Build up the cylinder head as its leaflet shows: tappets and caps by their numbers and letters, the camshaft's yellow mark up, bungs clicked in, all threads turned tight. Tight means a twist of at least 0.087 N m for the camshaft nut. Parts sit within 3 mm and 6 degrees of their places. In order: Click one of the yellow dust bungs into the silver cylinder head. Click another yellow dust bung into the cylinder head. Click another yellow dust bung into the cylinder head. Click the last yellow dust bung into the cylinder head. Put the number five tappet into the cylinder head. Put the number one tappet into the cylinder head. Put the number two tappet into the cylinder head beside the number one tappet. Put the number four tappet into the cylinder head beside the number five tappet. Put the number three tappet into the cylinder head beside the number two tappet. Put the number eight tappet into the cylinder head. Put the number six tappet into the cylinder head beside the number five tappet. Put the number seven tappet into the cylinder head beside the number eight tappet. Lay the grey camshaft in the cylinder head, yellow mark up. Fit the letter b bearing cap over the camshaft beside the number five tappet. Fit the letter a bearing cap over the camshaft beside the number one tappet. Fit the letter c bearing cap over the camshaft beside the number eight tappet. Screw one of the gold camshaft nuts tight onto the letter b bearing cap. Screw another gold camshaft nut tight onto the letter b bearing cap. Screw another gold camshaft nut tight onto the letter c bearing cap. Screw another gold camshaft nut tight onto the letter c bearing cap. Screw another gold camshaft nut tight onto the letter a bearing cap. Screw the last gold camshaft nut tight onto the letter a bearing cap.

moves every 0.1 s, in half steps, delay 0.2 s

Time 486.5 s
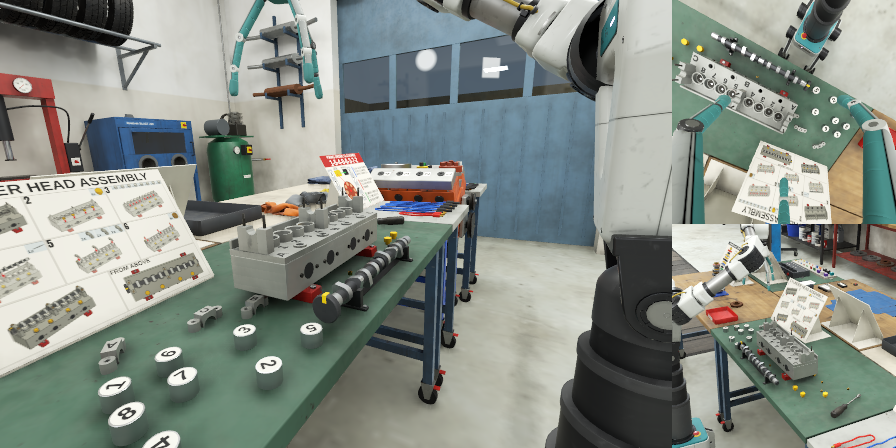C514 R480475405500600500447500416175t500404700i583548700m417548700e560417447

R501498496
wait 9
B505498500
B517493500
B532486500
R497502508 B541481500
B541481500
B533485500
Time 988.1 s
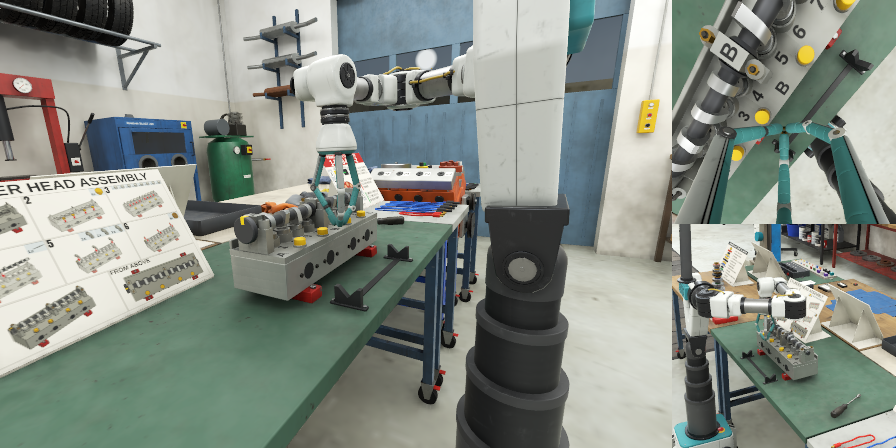C514 R500540424500600500594499467005t500491699i508505699m492505699e549463497

R469476475499404502500
R467478474500402500500
R467480474502402501500
R467480474502404501500
R467478474500404500500
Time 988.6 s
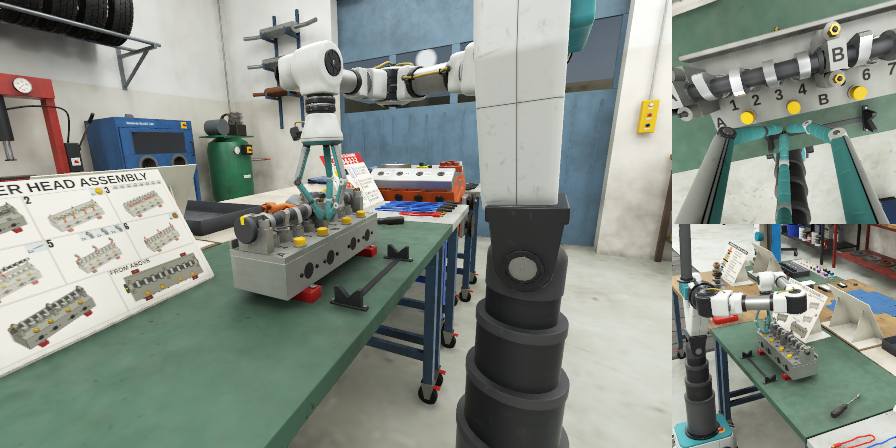C514 R493535419500600499593500537005t500491699i508505699m492505699e541461493

R469480475500404500500
R467480474500402500500e472492481
R467480474499402502500
R465478473499404502500
R465478470499404502500
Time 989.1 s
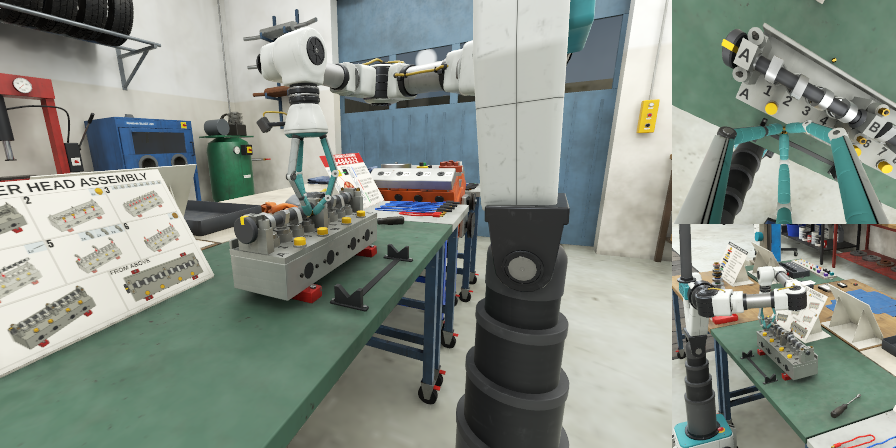C514 R486531414501600500545500589005t500491699i508505699m492505699e533460488

R462478470502404501500
R463478469502402501500
R459478468500402500500
R457476467500404500500
R454474465500406500500
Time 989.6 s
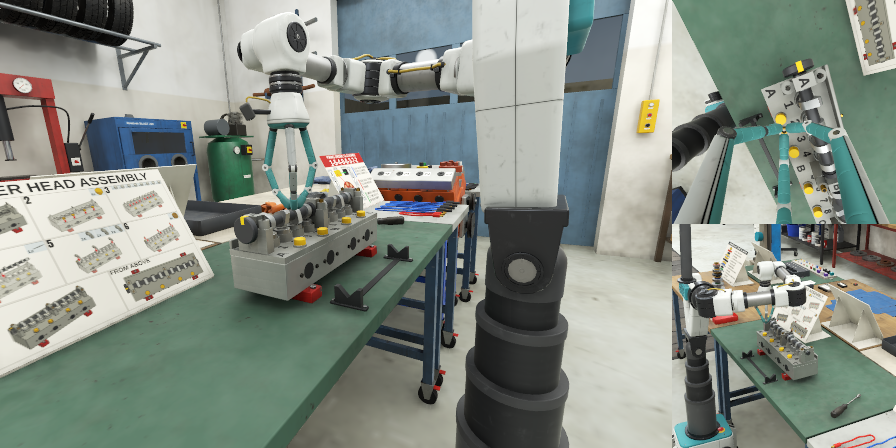C514 R477527409500600500475500597005t500491699i508505699m492505699e526459483

R455474463502412501500
R460476467502428501500e468488465
R467480474502448501500e477488473
R479486484499470502500e488492485
hold
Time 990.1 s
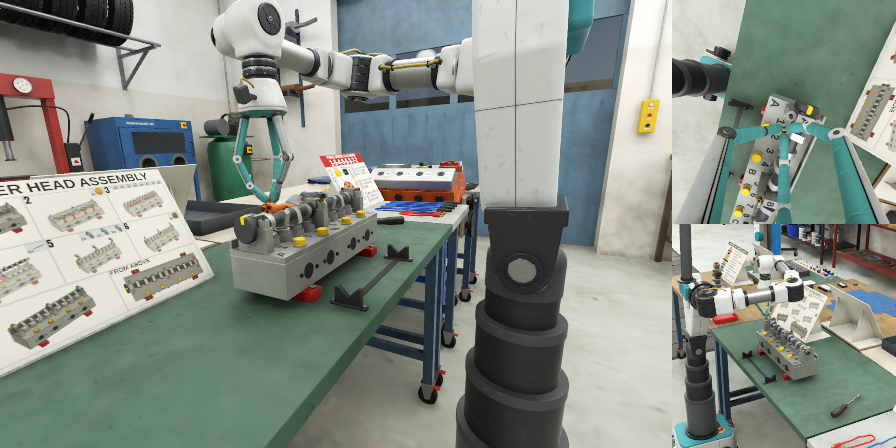C514 R468522402500600500420500560005t500491699i508505699m492505699e517458475

hold
Ri488492495m513494495
R502498497500500500500
hold
hold
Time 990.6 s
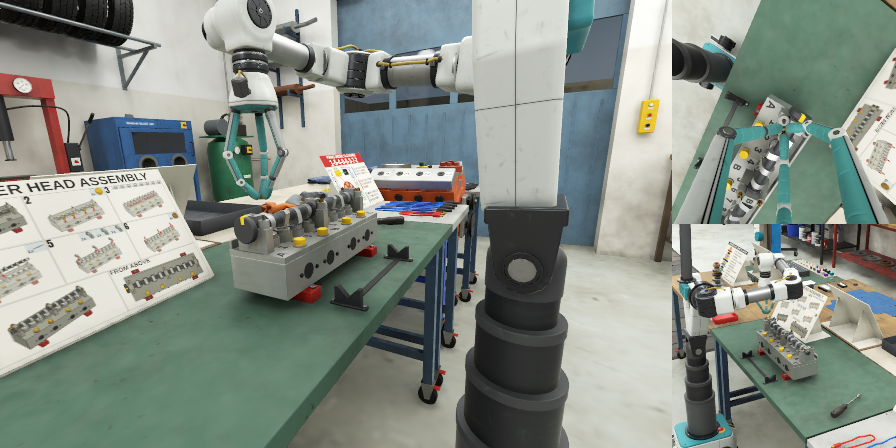C514 R465521400500600500413500549005t500491699i508505699m492505699e516457473

hold
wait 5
R501514496
R501530496
R501536496
R501530496
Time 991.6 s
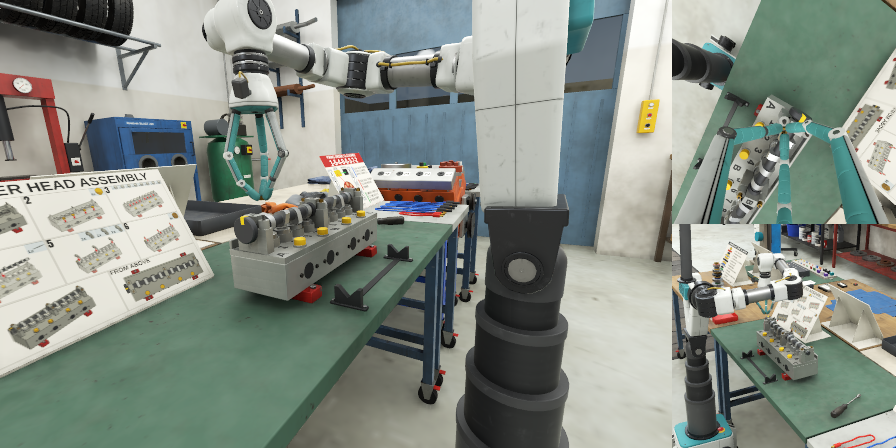C514 R465522400500600500413500549005t500491699i508505699m493505699e516457473

hold
R501508498m512492495
hold
R501500498
hold
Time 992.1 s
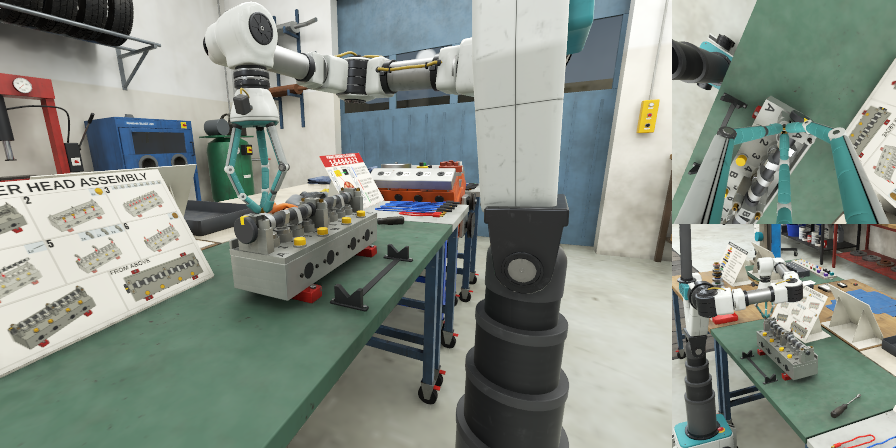C514 R465527400500600500413500549005t500491699i508505699m492505699e515460473

hold
R501502496
R501508496
R499512497
R501512498
R501512498
R502512497
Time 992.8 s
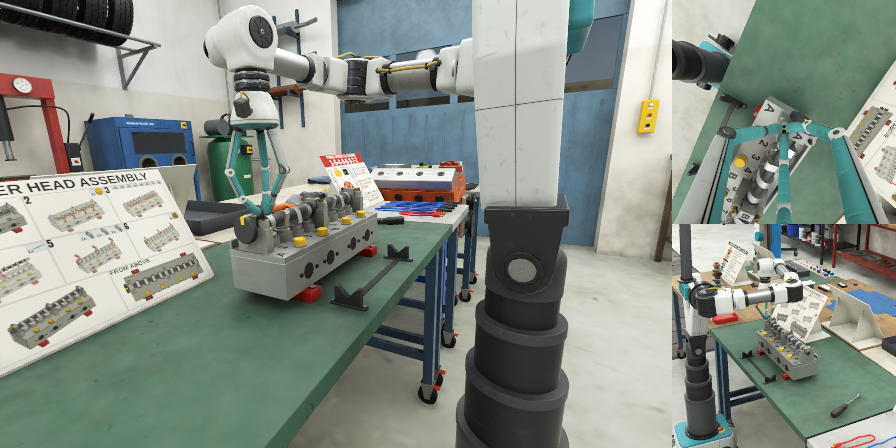C514 R465528400500600500413500549005t500491699i508505699m492505699e515461473

R501510496
R502498497
hold
hold
hold
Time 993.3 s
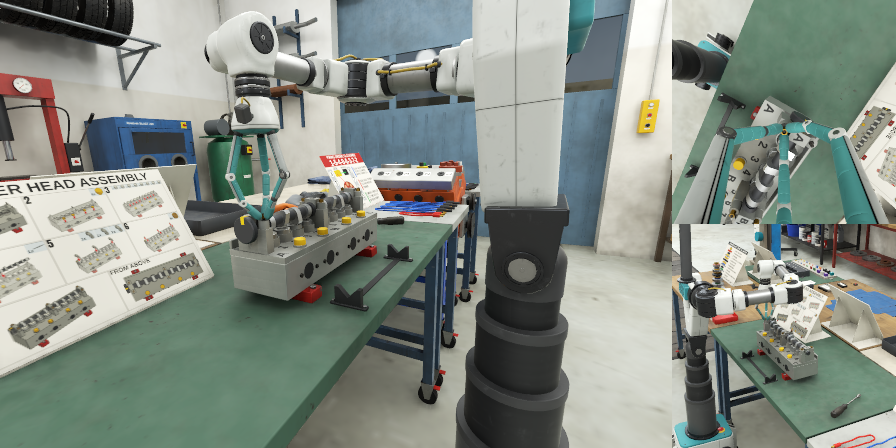C514 R465530400500600500413500549005t500491699i508505699m492505699e516462473

hold
hold
R501498496501544498500
R501498496501590498500t500512496i481490491m519489491
R501496496501624498500t500516494i476487488m524486488
R502494497500634500500i474489488
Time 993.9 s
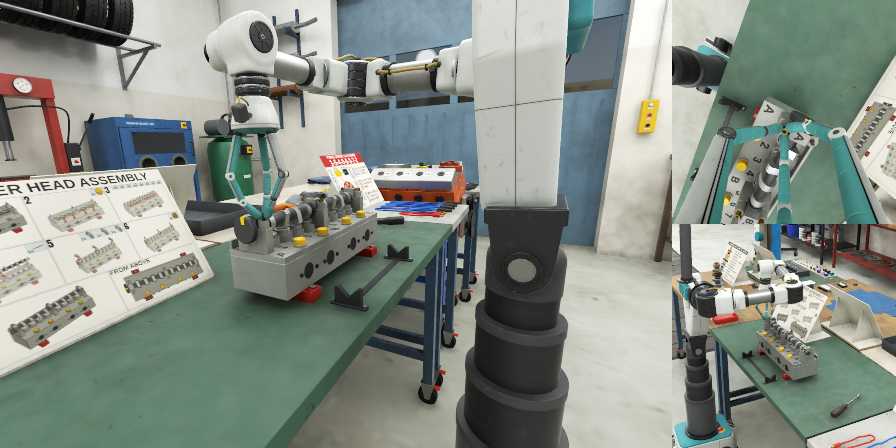C514 R465530400500600500420500559005t500492699i509504699m493505699e515461473

R501494498500636500500i473492488m523483487
R498494499502638501500t500515494i471497489m521480488
R496494499502638501500t500516493i480498492m518479488
R496498499502638501500m517484491
R494500501502638501500i479498492e503488502
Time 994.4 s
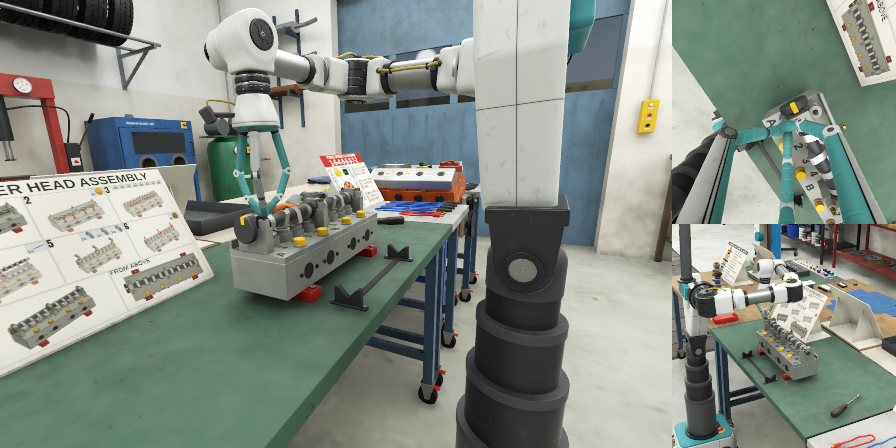C514 R466529400501600500505500600001t500495698i505493696m499506697e515460473

R496500502502638501500
R496500502502638501500
R498500503500638500500
R498500506500638500500
R499500504500638500500
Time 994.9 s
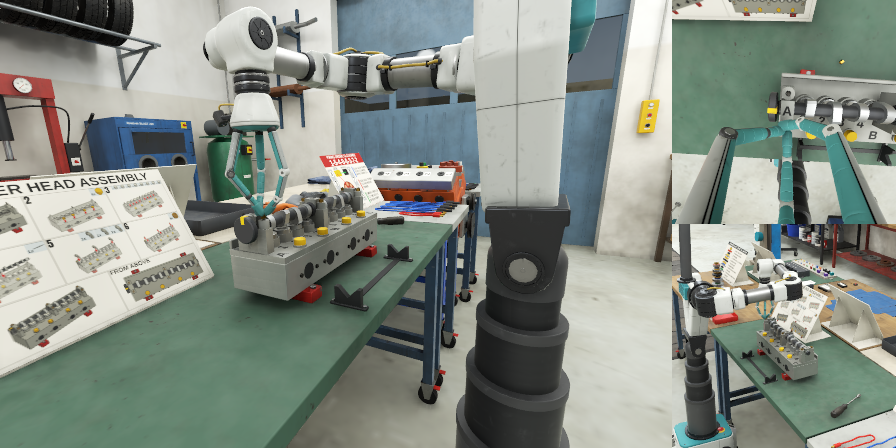C514 R466529399500600499588500548000t500496697i506492696m501506697e515458473

R501500506503638499500
R504500505503638499500
R506500506501636498500e501486498
R507500504501636498500e505484503
R509500504501636498500e501486498
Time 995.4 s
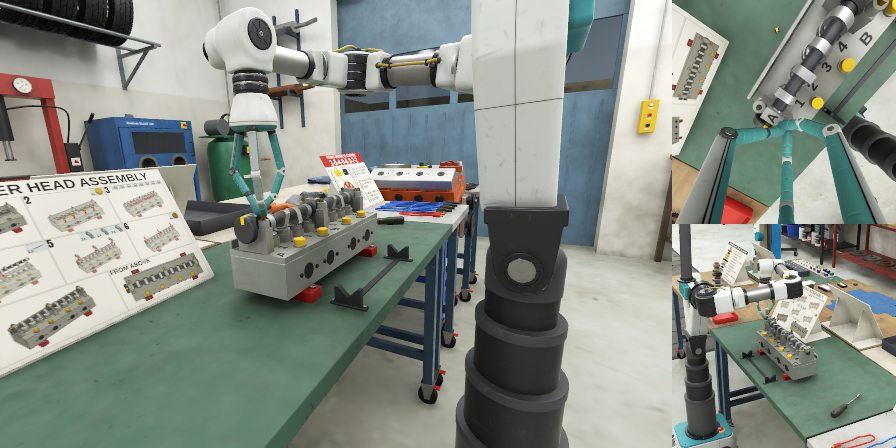C514 R464529399499600499587500451001t500496697i507492696m501506697e516457473

R511500502501638498500e501486498
R512500500501638498500e501486498
R513500499499630497500e501486498
R511500498499590497500e499492497
R512500496499548497500
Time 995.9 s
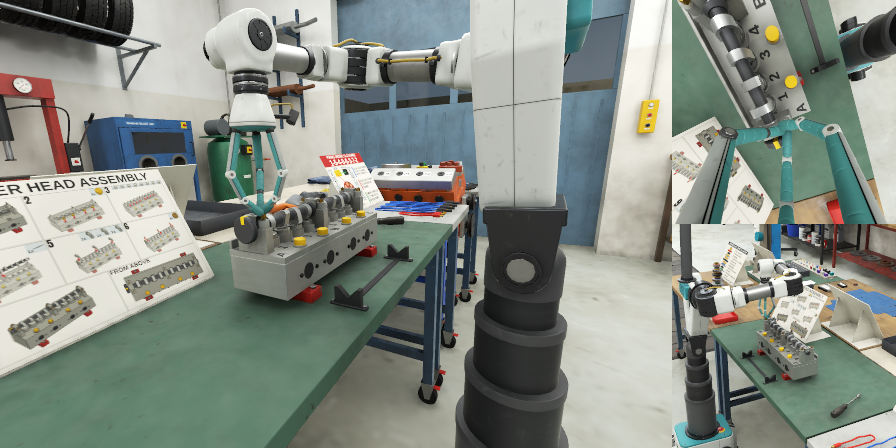C514 R464529400498600500504500400000t500496697i507492696m500505697e517453473

hold
Rm516485490
hold
R502498497500500500500
hold
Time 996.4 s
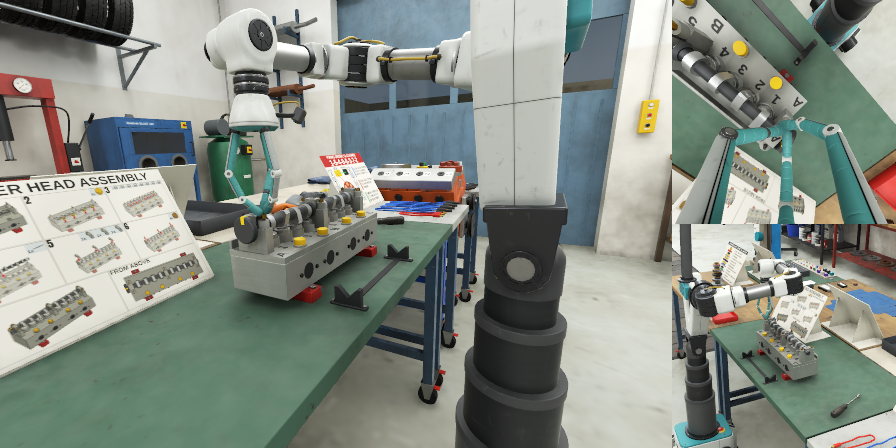C514 R464529401499600500473500404000t500496697i507492696m500506697e517451473

hold
hold
R499498497500500500500
hold
hold
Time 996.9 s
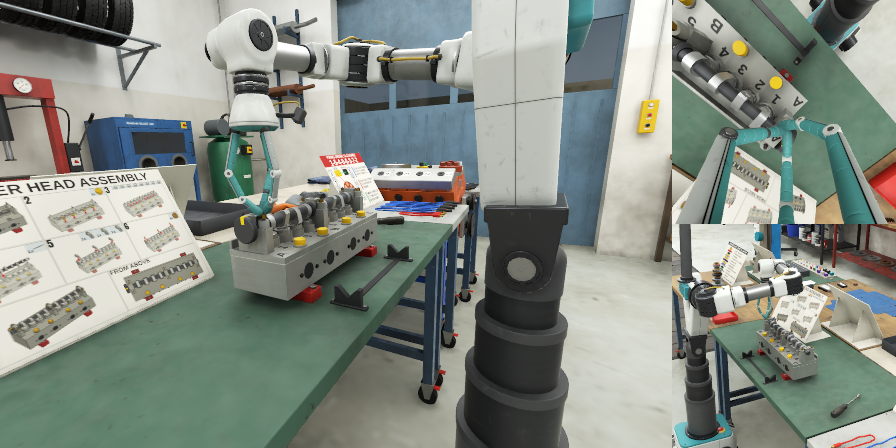C514 R464529401498600500472499404000t500497697i507492696m500506697e517451473

R502498497i478499492
Ri480496492m515486491
R506498494t500509496i482501494m512488493
R510500492501498498500t500499499i494507499m500495498
R513496492t500489502i506514503m488502502
R511492490t500486503i510517504m485504503
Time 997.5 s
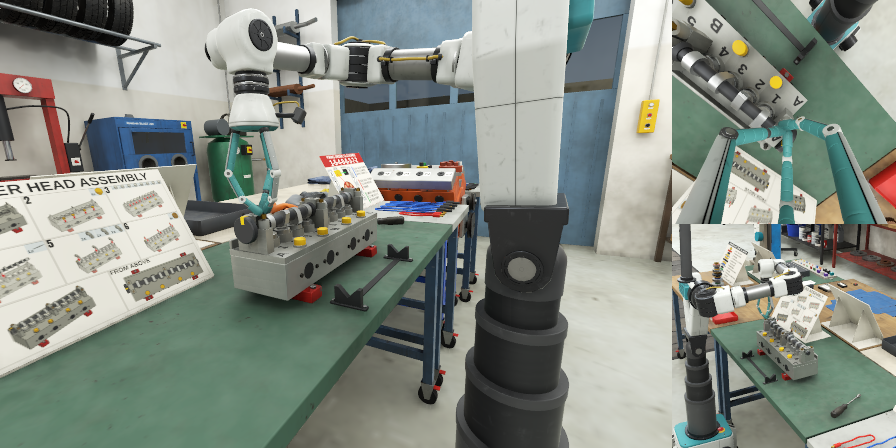C514 R464529401498600500472499404000t500497697i507492696m501506697e517451473

R506484494501498498500t500487503i508515503
R502480497i504506501m494502501
R499482497t500499500i500501500
hold
R499494497t500501500
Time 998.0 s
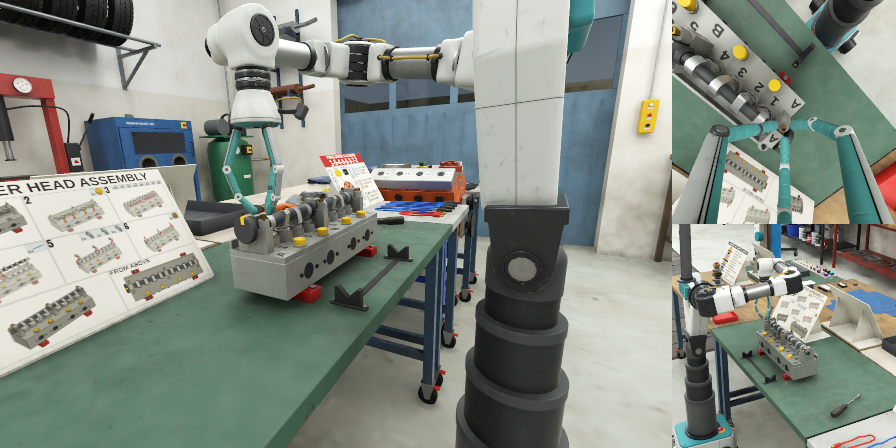C514 R465527400499600500473500404023t500482699i516509700m486509700e517450473

hold
R501498498
Rm501499500
R501502498t500505500i495497500m505497500
R501506498
R501508498499470497500t500505500i495497500m504497500
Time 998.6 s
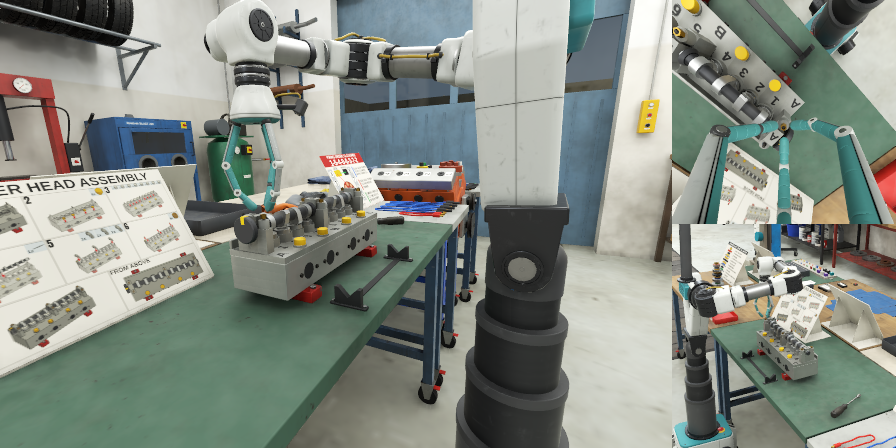C514 R465526400499600500473500404021t500483699i515509700m486508700e517450472

R501504498499422497500t500503499i496497498m504497498
R499502497501378498500t500509497i488493495m512493495
R499500497500358500500t500501500i499500500m500501500
R501498496500352500500m497502502
R502498497500350500500i503502502
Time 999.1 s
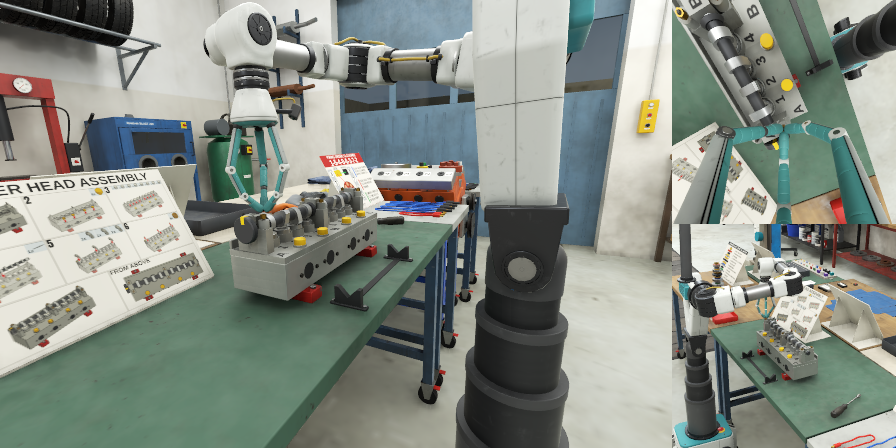C514 R465527401501600500519500402000t500493698i505503697m495502697e516452473

R501498498502350501500
R501498498502350501500
R499498497500350500500
R501498496500350500500
R501500496500350500500
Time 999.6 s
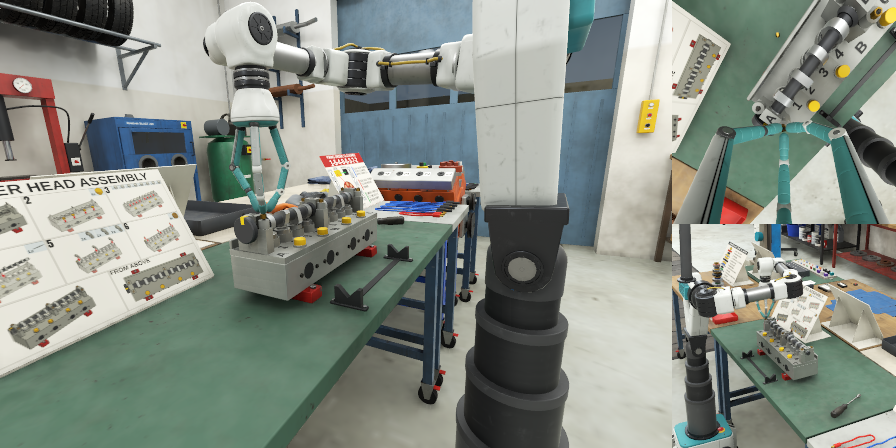C514 R465527401500600500596500473007t500490699i509505700m492505699e516455473

R502498497500350500500e502506504
R502498497500350500500
R501498498500350500500
R501498498500350500500
R501498498500350500500
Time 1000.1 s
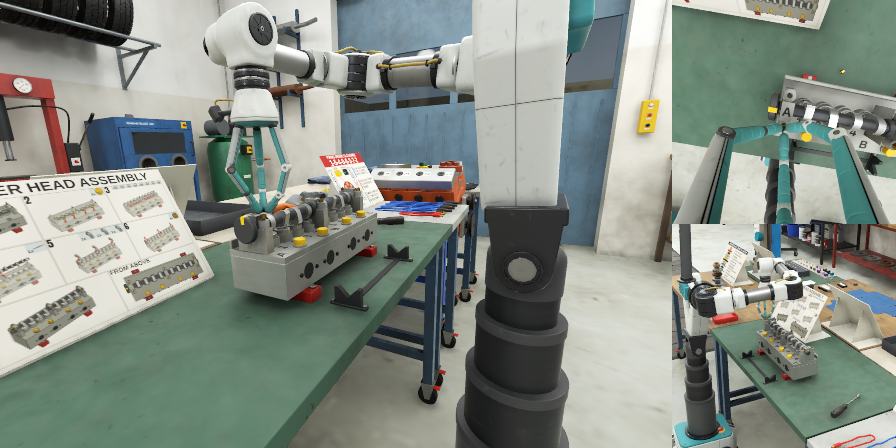C514 R465527400500600500567500575007t500490699i509505700m492505699e516457473

R499498497500350500500
R499498497500350500500
R499498497500350500500
R502498497500350500500
R502504497500350500500
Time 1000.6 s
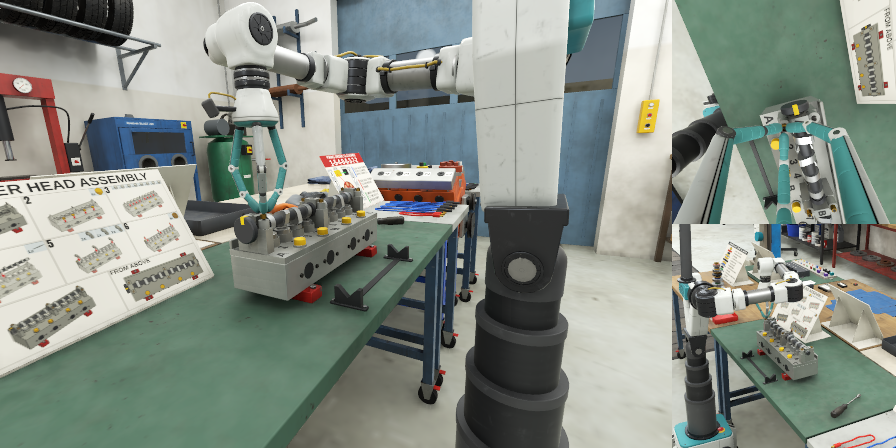C514 R465527400500600500463500593007t500490699i509505700m492505699e516460473

R502514497500350500500
R499516497500380500500
R499510497500428500500
hold
Rm500501500
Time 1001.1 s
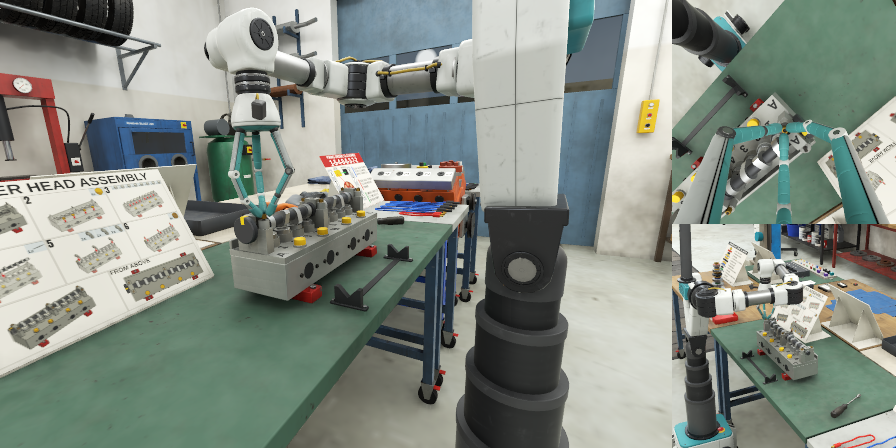C514 R465529400500600500401500516007t500490699i509505700m491505699e516463473

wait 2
R499502497t500504500e502496501
R499504497
R501506498t500501500
Rt500505497i490494496m508496497
R499506497500530500500t500512494i482489492m517492493
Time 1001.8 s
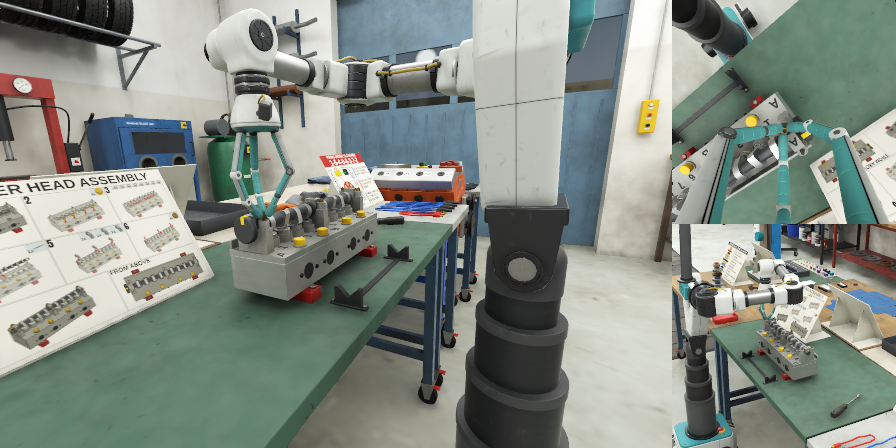C514 R465529400500600500400500510007t500491700i509506700m491504699e516462473

R499504497500578500500t500517493i476486489m522489491
R502504497500622500500i477487489m521489491
R501504498500644500500t500512496i479489491m519489492
R501508498501650498500t500511496i482490492
R501508498501652498500t500512496i481489491m518490492
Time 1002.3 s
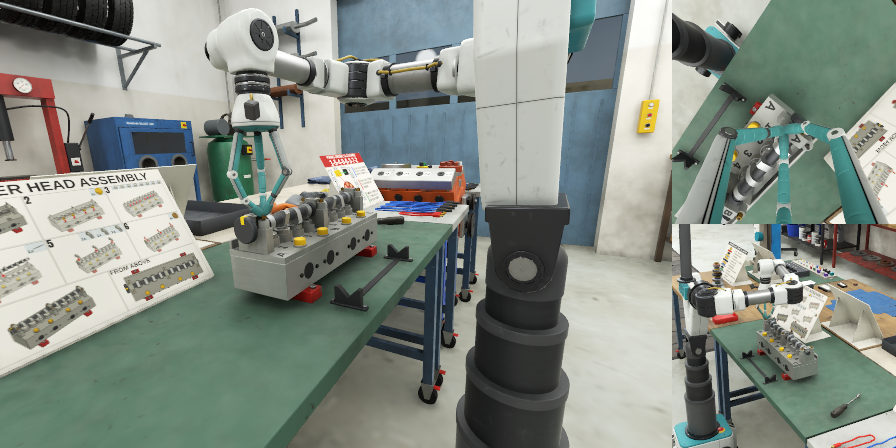C514 R465529400499600499410500543000t500496697i505503698m495503697e516462473

R501508498501652498500
R503508499500652500500
R503508499500652500500t500512495e504494505
R503508499500652500500
R504508498501652498500
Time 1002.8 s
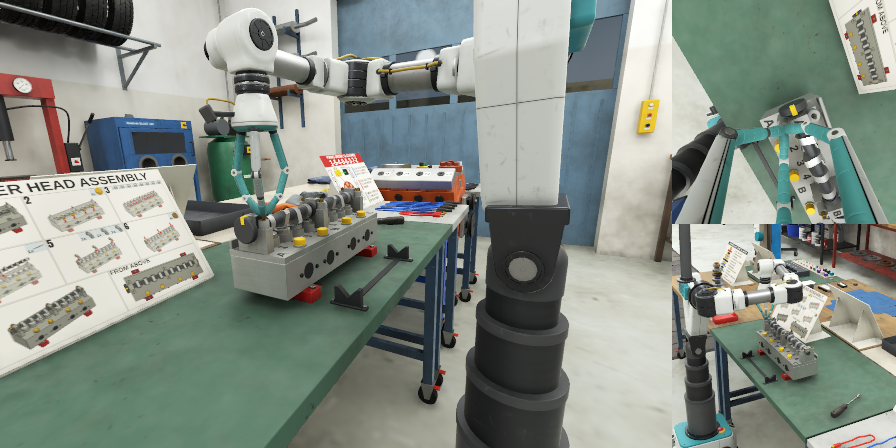C514 R465529400500600500498500600000t500496697i505503698m495503698e516461473

R502508497501652498500
R502508497501652498500
R504508498500650500500
R504508498500650500500
R504508498500652500500
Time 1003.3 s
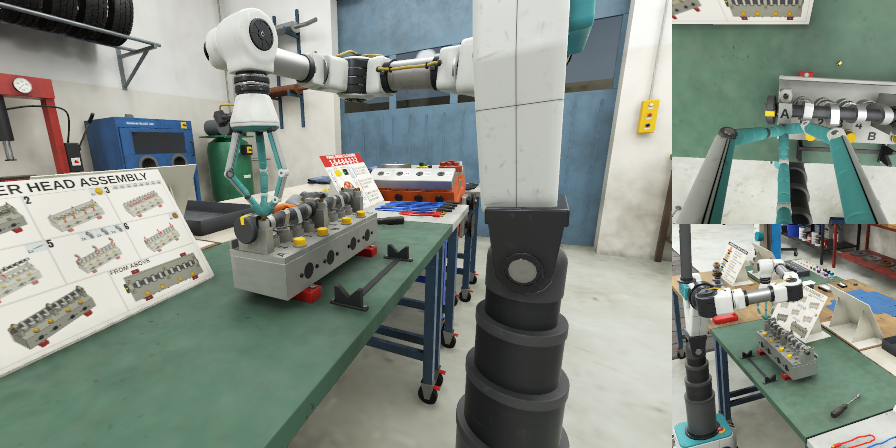C514 R465529400500600500589500546000t500496697i505503698m495503698e515459473

R502508497498652499500
R502506497498652499500
R501506498498652499500
R502506497501652498500e501486498
R502506497501652498500
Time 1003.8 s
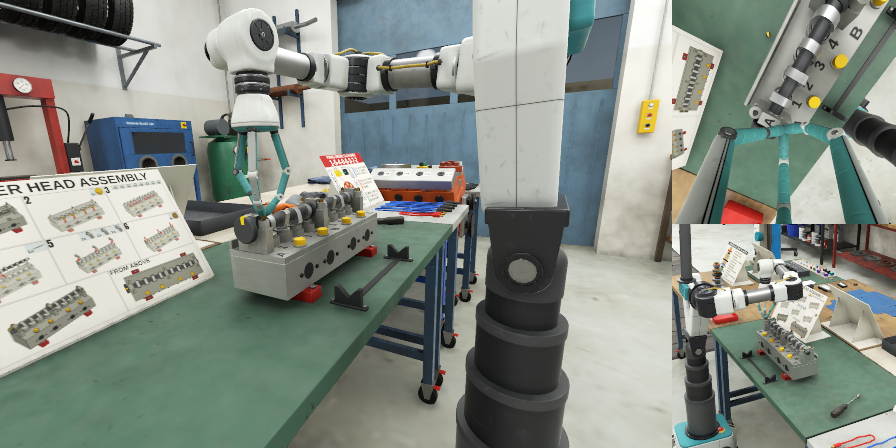C514 R465529400499600500581500441000t500496697i505502698m495503698e516458473

R502506497501652498500
R502506497500620500500
R504506498500572500500
R502506497500530500500
hold
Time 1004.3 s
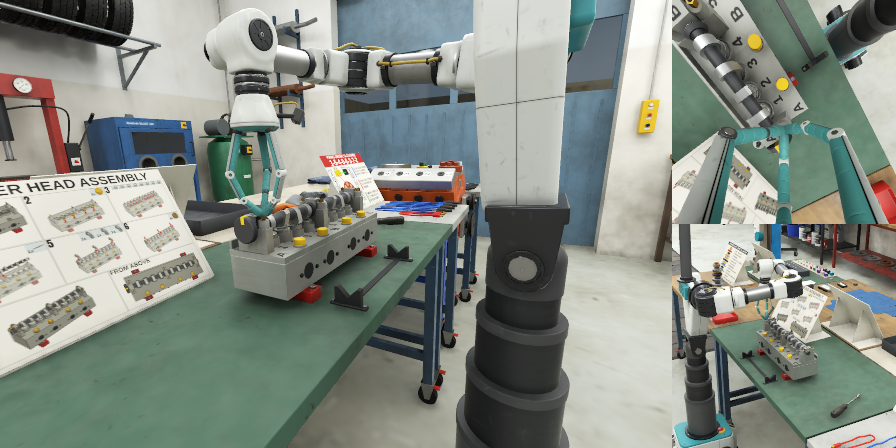C514 R465529400500600500486500401000t500496697i505502698m495503698e516455473

hold
R502504497
R502494497t500510497i483491493m516491493
R502484497501492498500t500503499i492496497m508496497
R502482497501452498500t500496502i501501501m499501501
R502484497500406500500t500494502i504502501m496502501
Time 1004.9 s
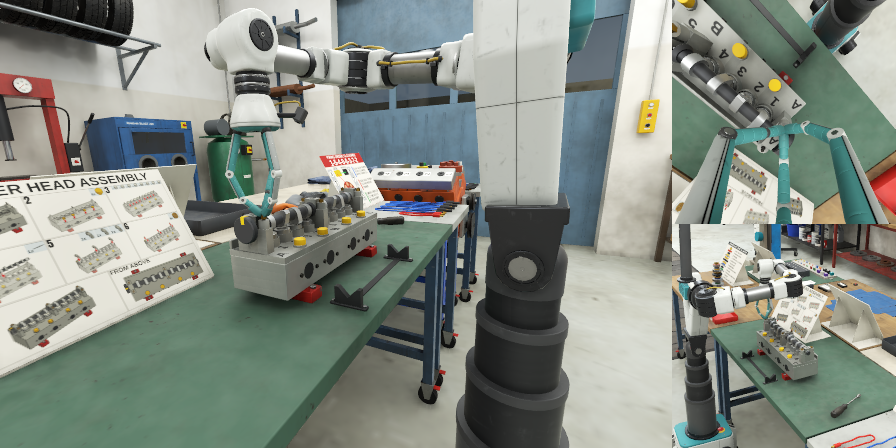C514 R465529400500600500474500404000t500496697i505503698m495503698e516455473

R501494498500374500500t500495502
R501498498500360500500
R501500498500358500500
R502500497500356500500
R501500498500356500500
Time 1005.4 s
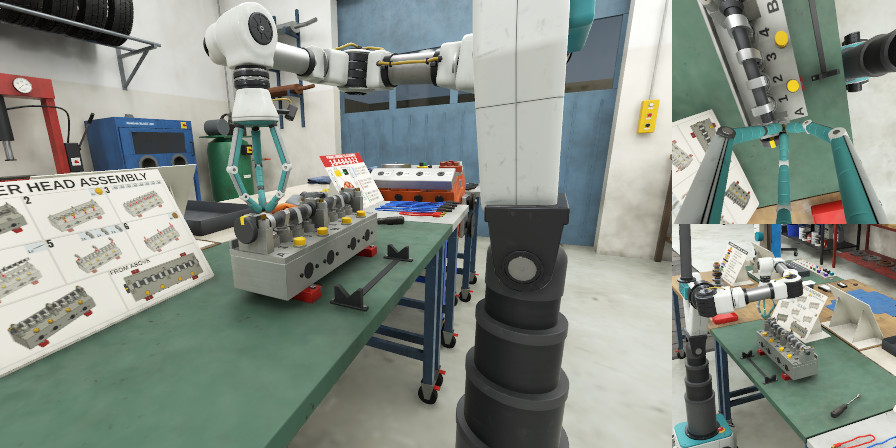C514 R465527400500600500537500407007t500490699i509505699m491505699e516456473

R499498497500356500500
R499498497502356501500
R501498496502356501500
R502498497500356500500
R502498497500356500500
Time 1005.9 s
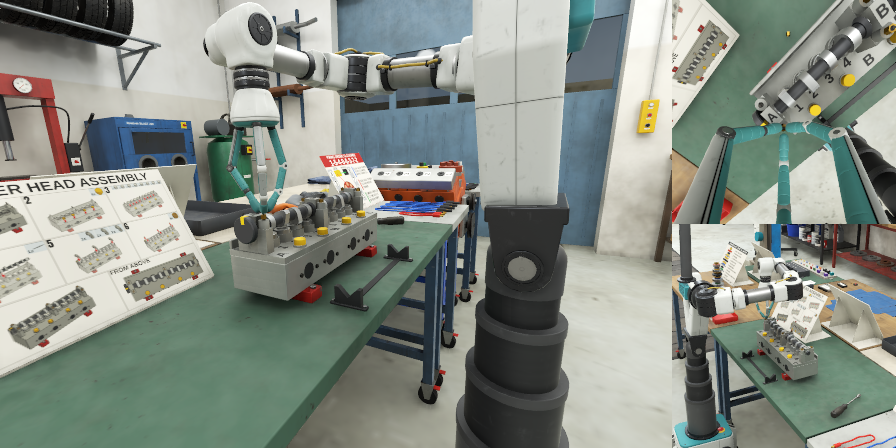C514 R465527400500600500597500476008t500490699i509505699m491505699e516458473

R501498498500356500500
R501498498500356500500
R499498497500356500500
R499498497500356500500
R499500497500356500500e502502504
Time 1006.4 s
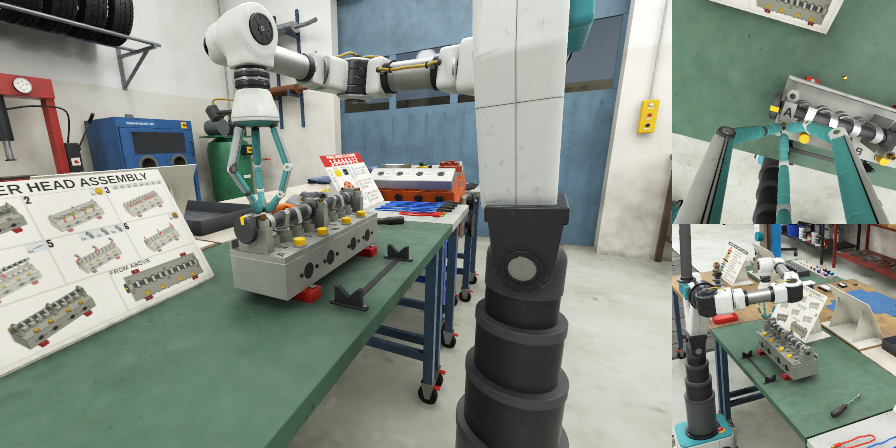C514 R465527400500600500559500581008t500490699i509505699m491505699e516460473

R502500497500356500500
R502508497500356500500
R501514496500362500500
R499514497500402500500
hold
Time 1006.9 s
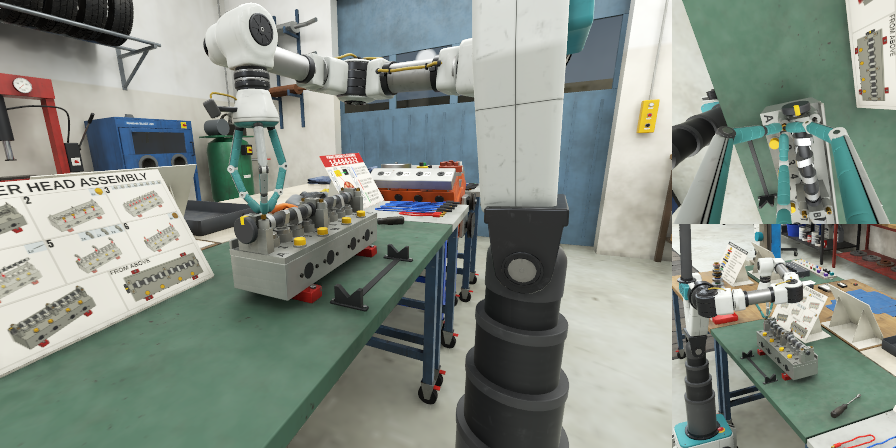C514 R465527400500600500458500591008t500490699i509505699m491505699e515461473

R501502498500484500500
hold
hold
R501502498t500503500i500501500m502499500
R499504497t500505500m504498500
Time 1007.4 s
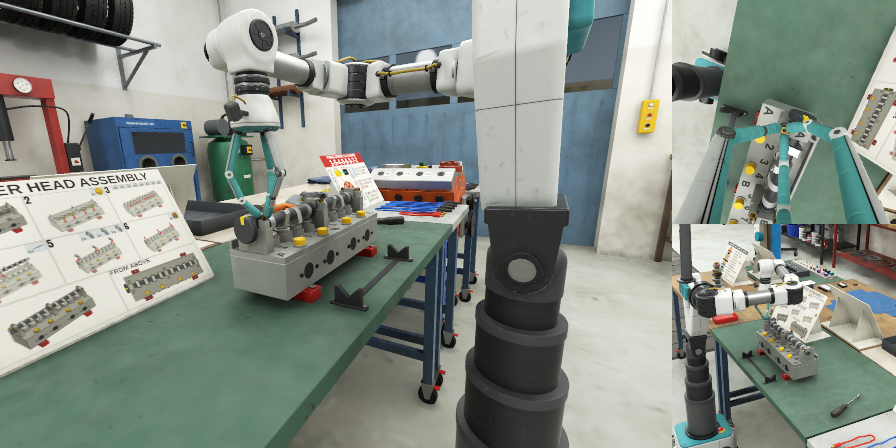C514 R465529400500600500424500565008t500490699i509505699m491505699e515463473

R499506497
R499504497500508500500t500503499i497498499m503498499
R499504497500548500500t500509496i488493496m512493495
R501504498500594500500t500516493i481489492m520489490
R501504498500628500500t500518492i479488490m522487489
R501504498500640500500t500513495i485493494m516489492
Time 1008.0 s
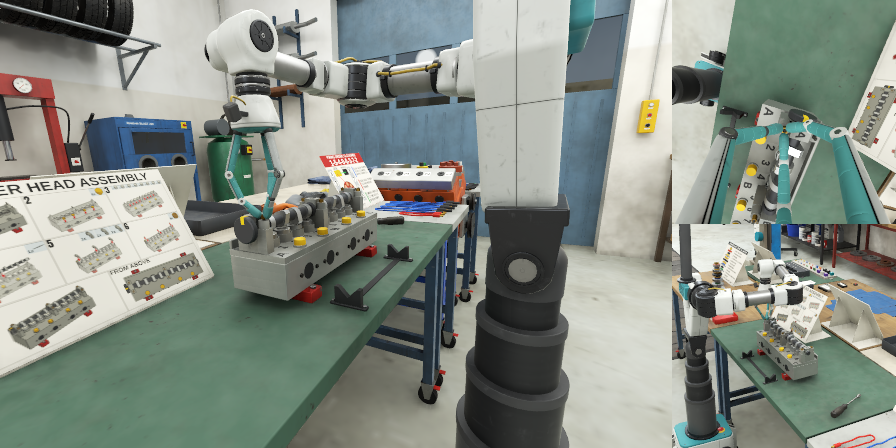C514 R465529400500600499429500570005t500492700i509504698m492505699e516463473

R501506498501644498500i485492493m515491493
R501506498501646498500t500511496i484491493m516491493
R501506498501646498500t500512495i482491492m517490492
R501506498501646498500t500513495i481490492m518489492
R501506498500646500500
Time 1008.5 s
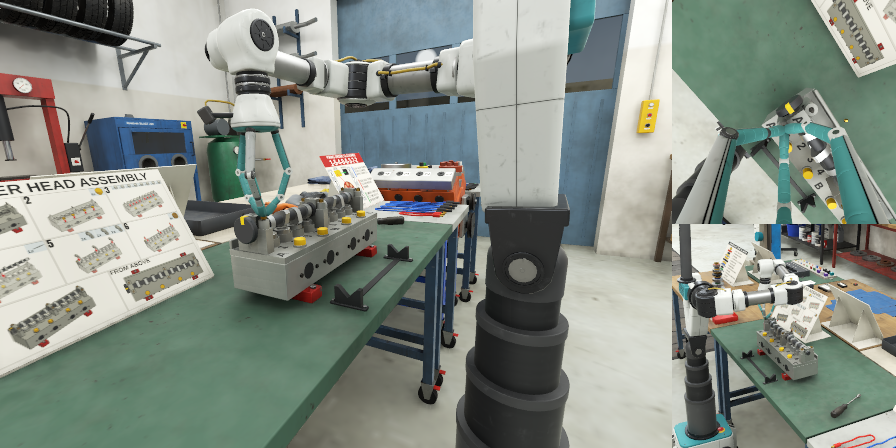C514 R465529400500600499519501598000t500496697i506503697m495503698e516463473

R503506499501646498500m518489491e503490502
R503506499501646498500
R503506499501646498500
R503506499501646498500
R503506499501646498500
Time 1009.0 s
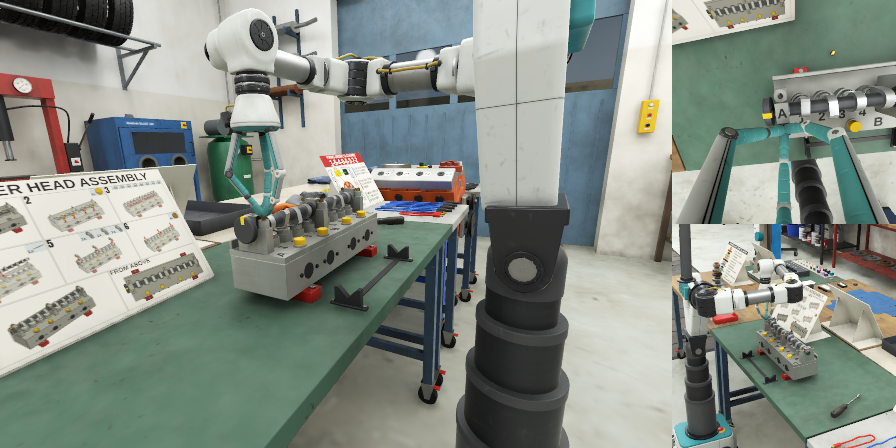C514 R465529400500600500595500531000t500496698i506502698m495503698e516461473

R503506499501646498500
R504506498501646498500
R504506498501646498500
R504506498501646498500
R504506498500646500500t500501500i496499499m503498499
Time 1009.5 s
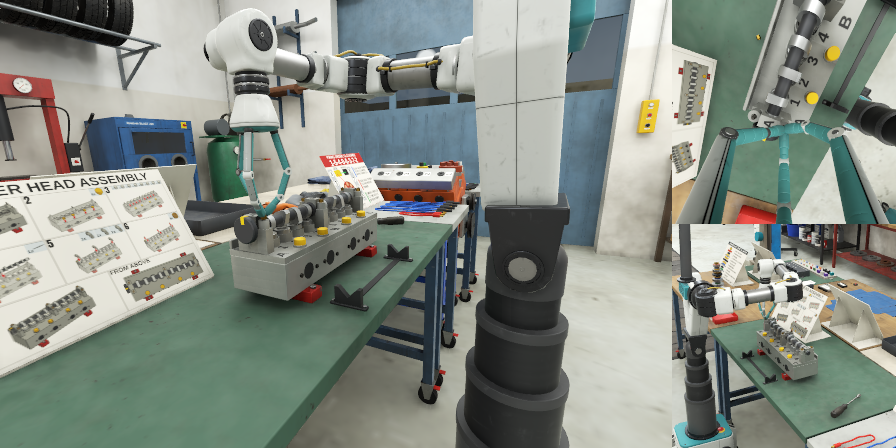C514 R465529400500600500573500431000t500496698i506502698m495503698e516459473

R504506498500638500500t500507497i488494495m511493495
R504506498500598500500t500513494i480490491m519489491
R502506497501554498500
hold
hold
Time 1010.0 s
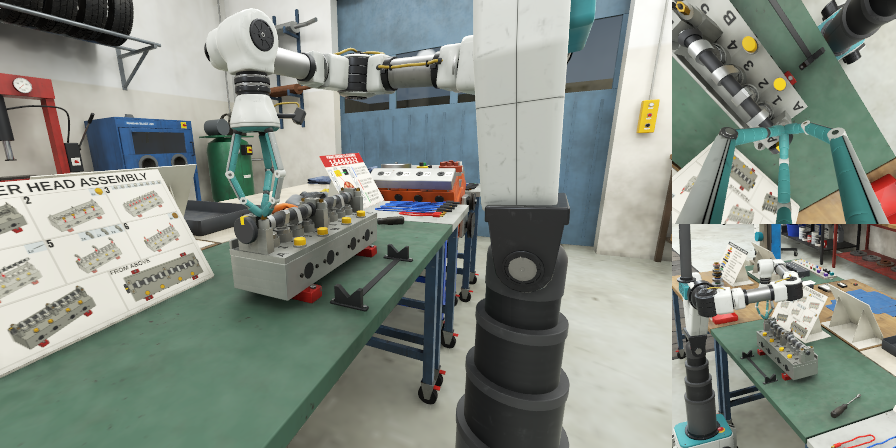C514 R465529400499600500481500402000t500496697i506503698m495503698e516458473

hold
R504494498t500513495i481490491
R504484498500492500500t500509497i486493494m514492494
R504482498500452500500t500501500i496498499m504498499
R502484497500408500500t500495502i503502502m497501501
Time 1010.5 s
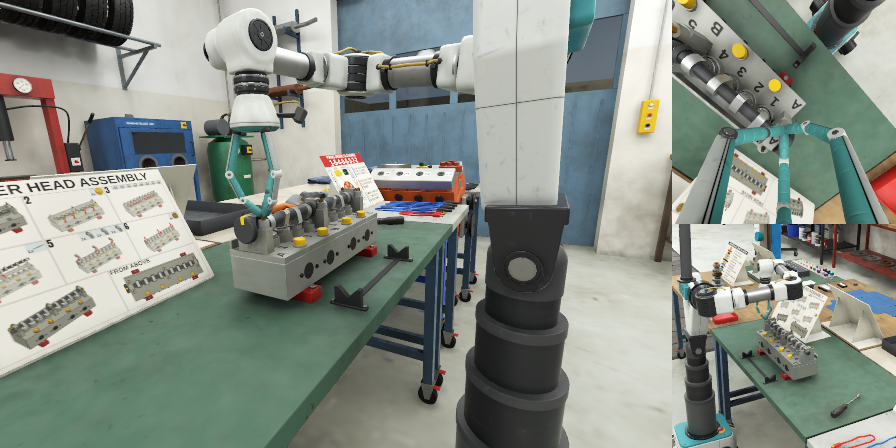C514 R465529400500600500473500404000t500496697i505503698m495503698e516458473

R502492497500374500500t500494502i504502502m496502502
R499498497500360500500i503502501
R499498497500356500500
R501498498500356500500
R501498496502356501500
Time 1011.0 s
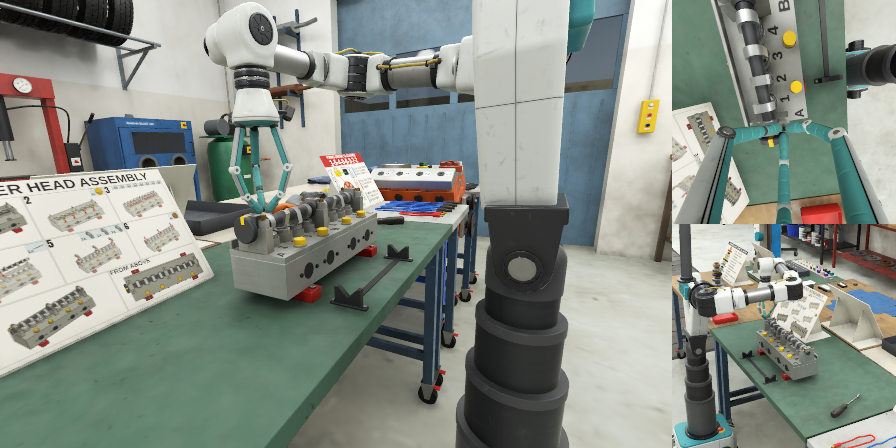C514 R465527400500600500546500411007t500490699i509505699m492505700e516458473

R501500496502356501500
R501498496502354501500
R501498498500356500500
R501498498500356500500
R501500498500356500500
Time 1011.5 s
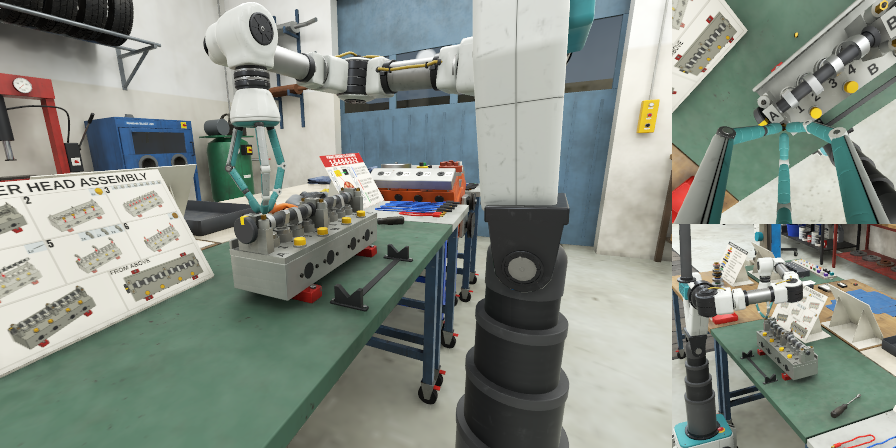C514 R465527400500600500600500498007t500490699i509505699m492505700e516460473

R501498498500356500500
R501498496500356500500
R499498497500356500500
R499500497502354501500
R501498498502354501500
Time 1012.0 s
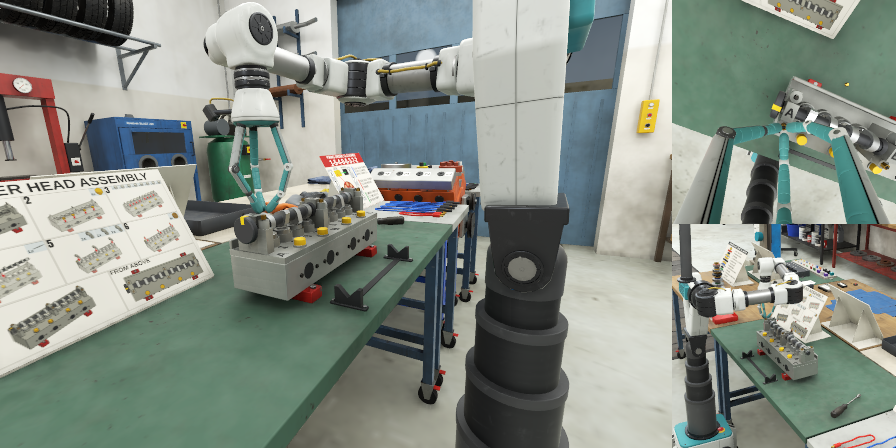C514 R465527400500600500551500586007t500490699i509505699m492505700e516462473

R502500497500356500500
R502508497500356500500e502504504
R499516497500364500500
R501514498500402500500
hold
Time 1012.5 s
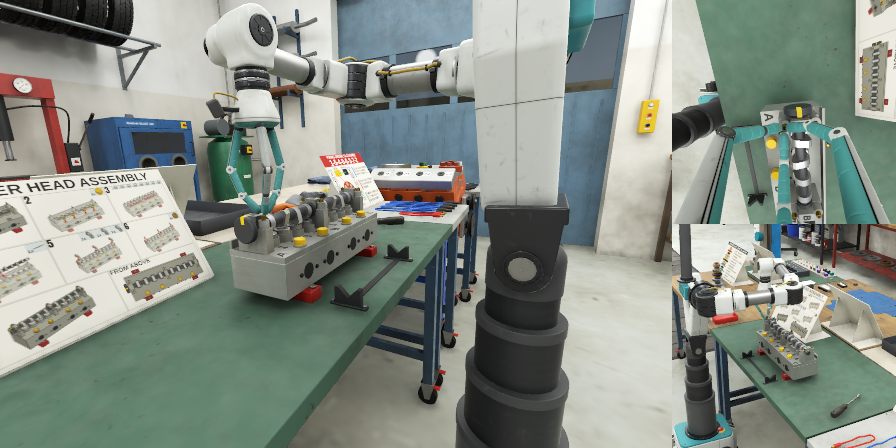C514 R465528400500600500448500586007t500490699i509505699m492505700e515463473

hold
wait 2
R499502497t500503500m503498499
R499506497t500505500m505497499
Rt500505500m505497500
R499504497500508500500t500504498i495497498m506497497
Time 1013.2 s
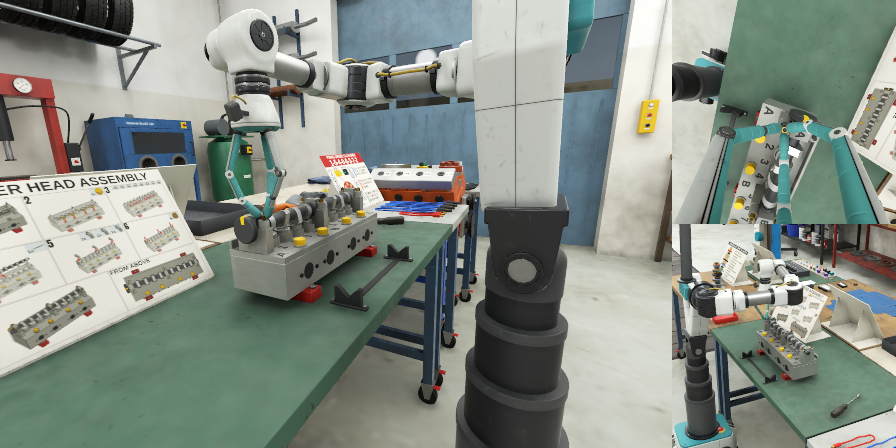C514 R465529400500600500424500565007t500490700i509505699m492505700e515464473

R499504497500548500500t500506497i491495497m509495496
R499504497500592500500
R501504496500628500500i492496498
R501504496500640500500i495498499m508494497
R502506497500646500500t500503499i494497498
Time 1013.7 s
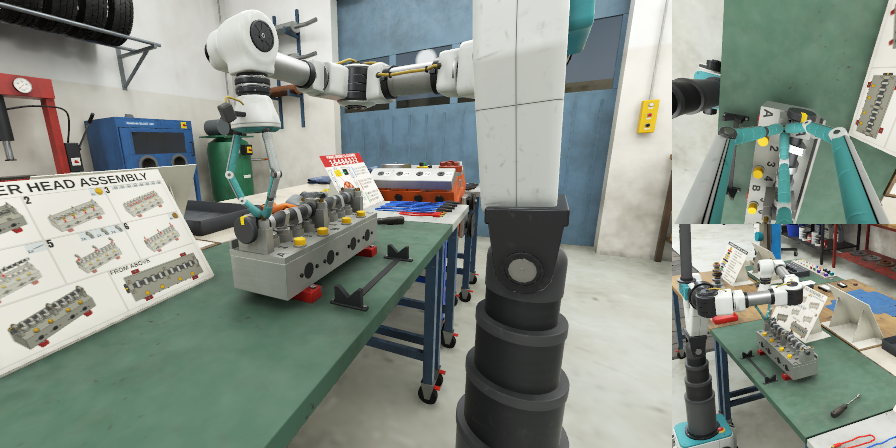C514 R465529400500600500440500580002t500492699i507503698m494504699e515464473

R501506498500646500500t500504499i492496497m508495497
R501506498501646498500t500505498i491496496m509494496
R501506498501646498500t500506498i489495496m510493496
R501506498501646498500t500508497i488494495m512492495
R501506498500646500500t500509497i487494495m513492494
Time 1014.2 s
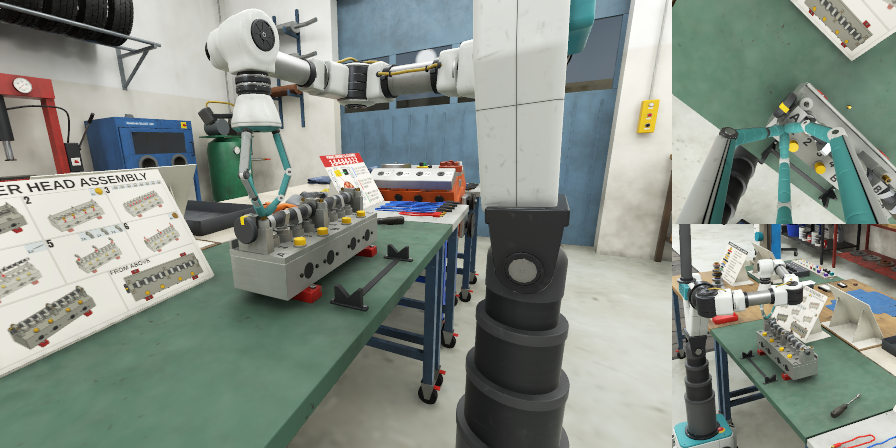C514 R465529400499600500540501592000t500495698i507502698m496503698e516463473

R501506498500646500500t500510496i485493494m515491493
R501506498500646500500t500511496i484492493m516491493
R501506498501646498500t500512495i483491492m517490492
R501506498501646498500t500513495i482491492m519489491
R501506498501646498500t500514494i481490491
